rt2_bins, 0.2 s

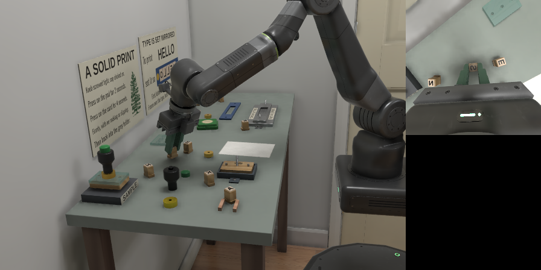R 635 233 40, 33 -20 -92, -52 -86 0, 19. Base. Camera 289 1219 441, 24 -91 -33, -97 -23 -6

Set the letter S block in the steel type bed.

0 123 120 148 128 128 140 219 128 128 128
